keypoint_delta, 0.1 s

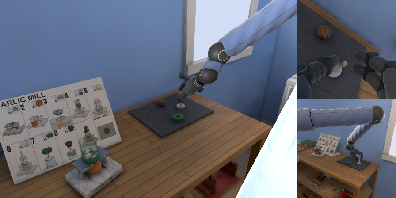R 151 481 1003, -32 64 70, 55 -48 69, 28, tips 0 -26 177, 15 25 178, -15 24 178. Base. Camera 583, -2 45 89, 100 5 0

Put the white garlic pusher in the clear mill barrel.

R499513504496502497501497504t500500500i500500500m500500500 B500500500
